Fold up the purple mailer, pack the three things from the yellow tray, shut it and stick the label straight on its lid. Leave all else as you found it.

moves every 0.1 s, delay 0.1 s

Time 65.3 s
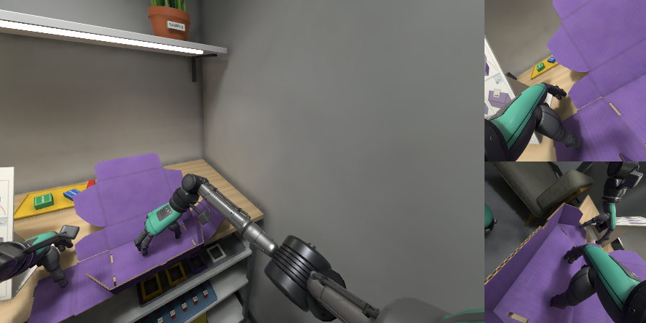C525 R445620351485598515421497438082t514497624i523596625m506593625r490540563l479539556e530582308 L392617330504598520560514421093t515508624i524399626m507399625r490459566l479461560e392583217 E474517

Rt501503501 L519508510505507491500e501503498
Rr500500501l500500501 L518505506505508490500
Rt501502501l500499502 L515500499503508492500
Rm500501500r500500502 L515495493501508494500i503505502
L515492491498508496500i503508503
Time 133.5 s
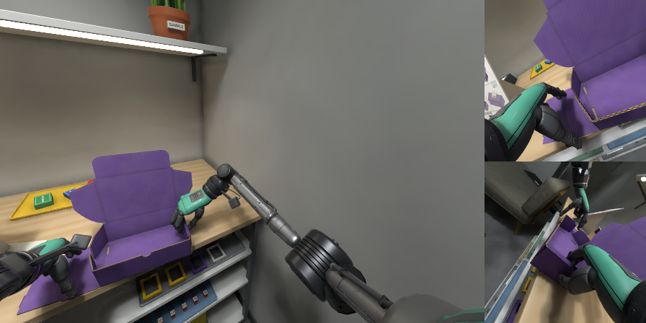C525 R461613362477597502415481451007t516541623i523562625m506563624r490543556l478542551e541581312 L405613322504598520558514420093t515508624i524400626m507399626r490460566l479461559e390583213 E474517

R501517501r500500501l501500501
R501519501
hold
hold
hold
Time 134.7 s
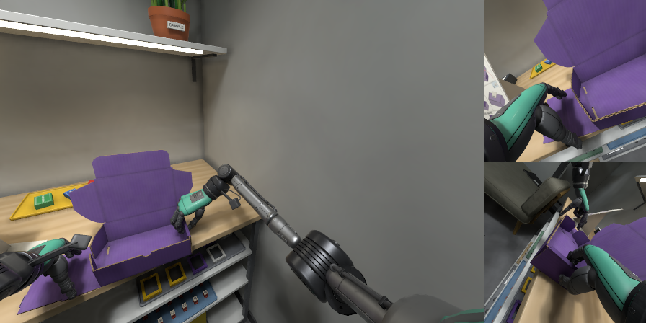C525 R461614362476597502415480451007t516541623i523562625m506563624r490543556l479542552e541581312 L405612323504598520558514420093t515508624i524400626m507399626r490460566l479461559e390583213 E474517

R500510500 L490484511507510477500t500504499
R500507500 L491485510507510477500
R500506500 L493487508507509478500
L495489506508509477500
L498493503511507475500
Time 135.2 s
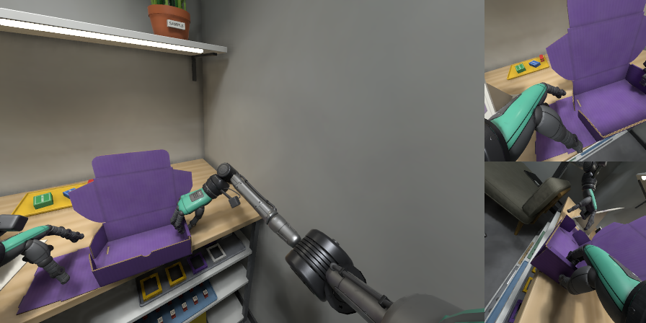C525 R462613361478598501415481452007t515541623i523562625m506563624r490543556l479542552e542581311 L403604327544586526546504412096t515512623i523396625m507394626r490460566l479461559e388579208 E474517

L501495502514504473500
L504497503515503471500
L507499505515502471500
L510501505515502471500
L511502505515503473500
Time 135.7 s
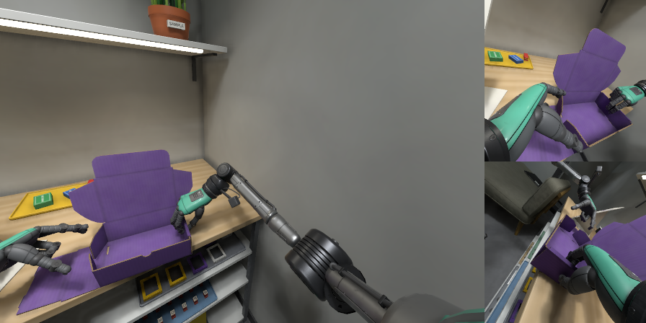C525 R462613361478598501414481452007t515541623i523562625m506563624r490543556l479542552e541580311 L405600329580546538541505409096t515512623i523396625m507394626r490460566l479461559e395589206 E474517

L508502504511502480500
L505502503506501489500
L503501502502500495500
hold
hold
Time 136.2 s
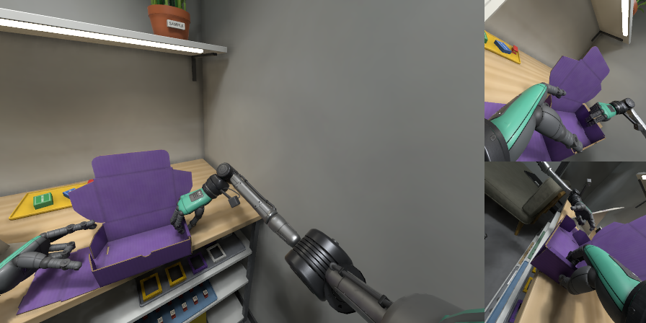C525 R462613361478598501414481452007t515541623i523562625m506563624r490543556l479542552e541580311 L409599330590512541540508409096t515512623i523396625m507394626r490460566l479461559e405600210 E474517

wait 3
L500501501
hold
hold
L499501501t499509496i499493497m498485496
Lt498517492
Lt498517491m498487496
Lt499511494i500494497m499492498
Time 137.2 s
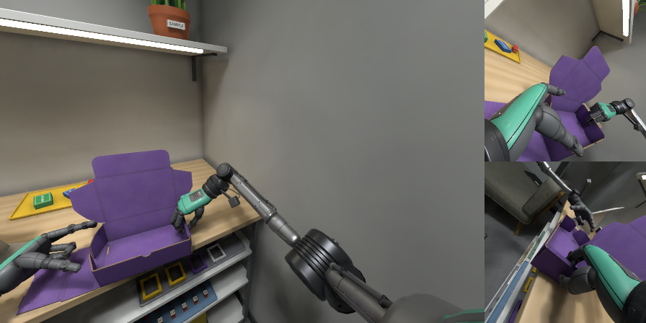C525 R462613361478598501414481452007t515541623i523562625m506563624r490543556l479542552e541580311 L410599330590512541540508409096t514520620i523394624m505382623r490460566l479461559e406600210 E474517

L500501501i500494497
Li500494497m500496499
Li500494498
Li500494497
Li500494497
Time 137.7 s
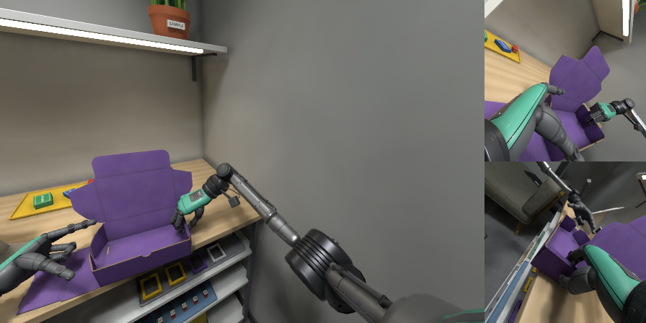C525 R462613361478598501414481452007t515541623i523562625m506563624r490543556l479542552e541580311 L410599330590512541540508409096t513531614i522391623m504374621r490460566l479461559e406600210 E474517

Li501490495
Rt501503499 Li501491495
hold
L500501501500501500500
R500506500 L505505499501503498500
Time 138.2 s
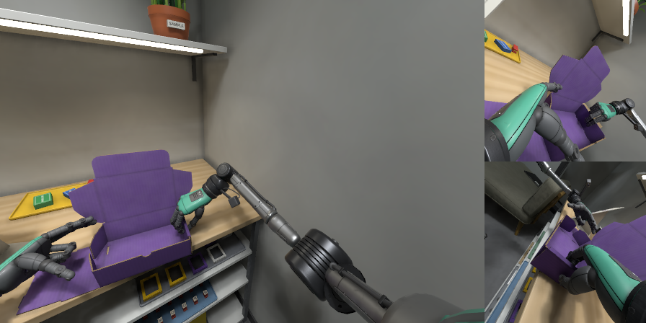C525 R462613361478598501414481452007t515541623i523562625m506563624r490543556l479542552e541580311 L410599330590512541540508409096t513531614i523378616m504374620r490460566l479461559e406600210 E474517

R500505500 L509509497501505497500
L507510497501504497500
R500504500 L503509498502503498500
L500508499
L500507500501502500500
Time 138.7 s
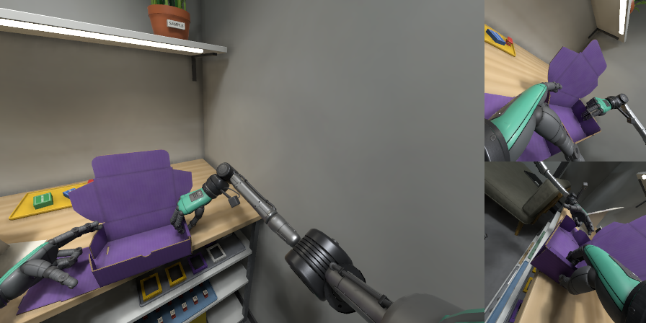C525 R462613361479598501414481452007t515541623i523562625m506563624r490543556l479542552e541580311 L413603329593508536535509407096t513531614i523378616m504374620r490460566l479461559e408601212 E474517

L504504503499507500500
L508502505497511500500
L510505502501506502500
L510510497507498505500
L510509497506493503500m499500500
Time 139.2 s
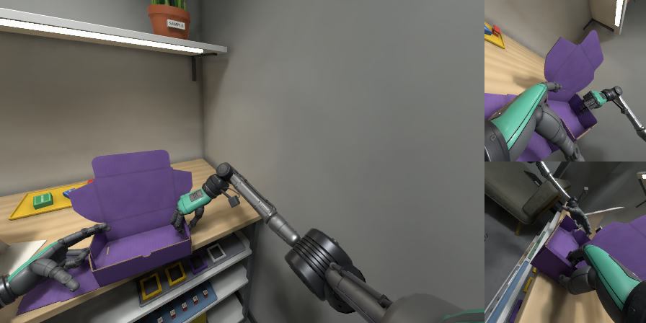C525 R462613361479598500414482452007t516541623i523562625m506563624r490543557l479542552e541580311 L416605329596508525525509404096t513531614i523377616m505373620r490460566l479461559e409600217 E474517

R500504500 L509505500501490500500m497500501e508509482
L508502502499489498500m496501502e507508481
R500504500499500499500 L507501502499489497500m495502502e509508484
L505502501500493497500m494503502e507506490
Lm494504501e503502495
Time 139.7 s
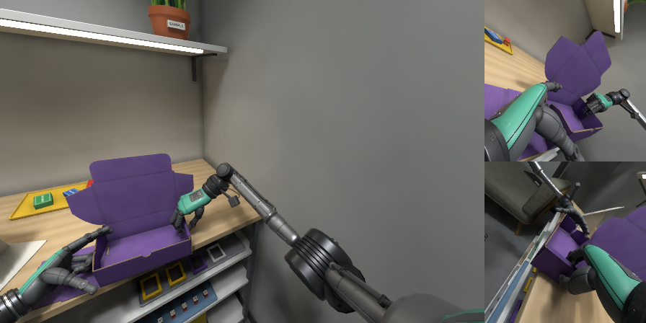C525 R462613361479598500414482452007t516541623i523562625m506563624r490543557l479542552e541580311 L420608330590508542541514410096t513531614i523377616m504372621r490460566l479461559e414606209 E474517

Lm495505501
L500502500m496503500
Lm498503500
Lm499501500
Lt500499500m500501500
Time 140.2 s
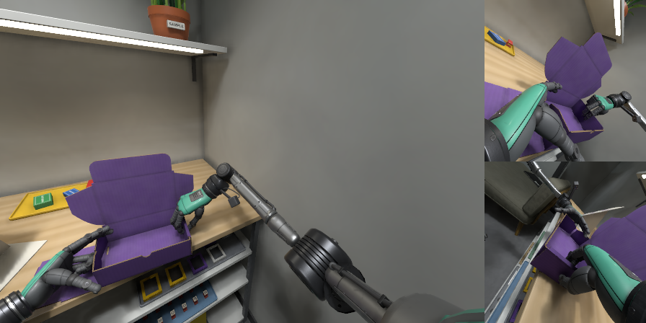C525 R462613361479598500414481452007t516541623i523562625m506563624r490543557l479542552e541580311 L421607330590507544543515411096t513531614i523377616m503374620r490460566l479461559e414606208 E474517

Lt500494504m501499501
Lt501484508
Lt502482508m500500502
Lt503481506m498501502
Lt503481503m497503502
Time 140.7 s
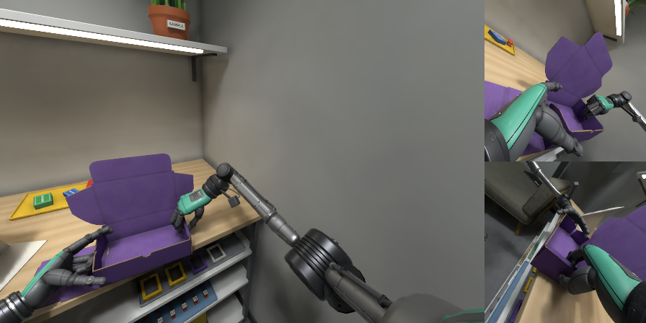C525 R462613361479598500414481452007t516541623i523562625m506563624r490543557l479542552e541580311 L421608330590507544543514411096t515514622i523377616m506372621r490460566l479461559e414606208 E474517

Lm495505501
Lm494502500
Lt501494500m493501498
Lt502494500
Lt503495501
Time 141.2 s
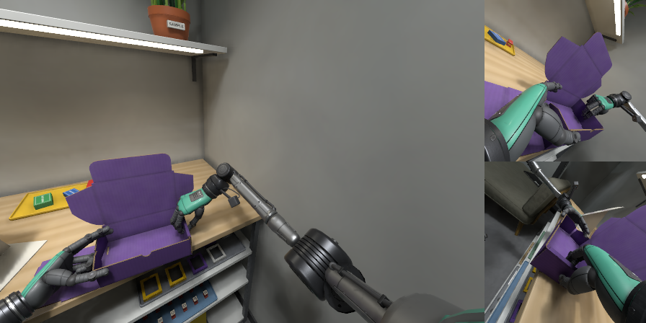C525 R462613361479598500414481452007t516541623i523562625m506563624r490543557l479542552e541580311 L421608330590507544543515411096t517498624i523377616m503373620r490460566l479461559e414606208 E474517

Lt503496501m496502501
Lt504494502m497502502
Lt503493502m498503504
hold
hold
